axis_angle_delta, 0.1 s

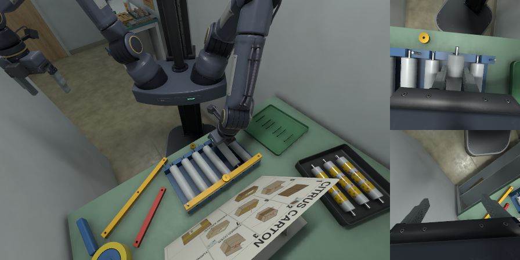R 342 -391 1129, 0 0 -100, 0 100 0, 110. L 396 172 861, -29 -19 -94, -55 83 0, 31. Base. Camera 810 135 1454, -63 -8 -78, -1 100 -9

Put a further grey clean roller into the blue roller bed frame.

right position: 0.0 0.0 0.0; rotation: -0.34 -0.93 -0.11 0.1
left position: 0.5 0.3 -0.1; rotation: 0.50 -0.86 -0.11 0.1; gripper: 0.0
base: 0.0 0.0 0.0
